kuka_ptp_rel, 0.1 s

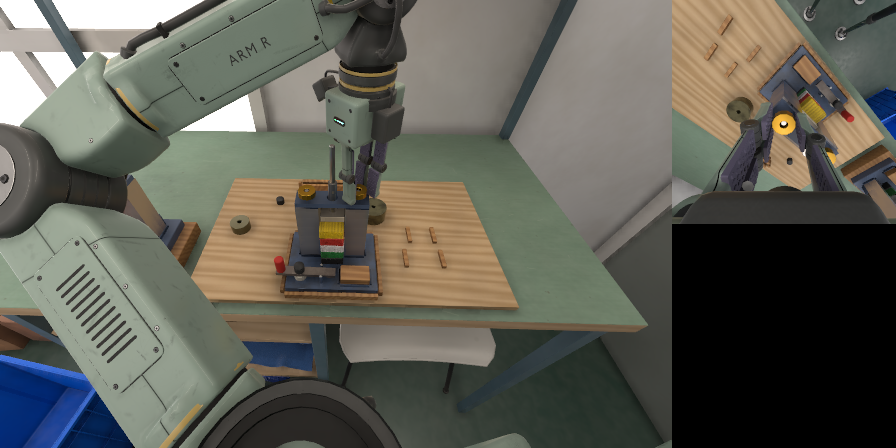R joints -37 110 56 114 -124 -110 65, 540 -156 181, 1 0 -100, -43 90 0, 26. Torso joints 604. Base. Head -17 47. Camera 232 -24 453, 65 -20 -73, -30 -95 0

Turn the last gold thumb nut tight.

PTP_REL {A1 -0.27, A2 0.37, A3 0.28, A4 0.05, A5 -0.14, A6 0.40, A7 2.50}
GRIP(41.0)
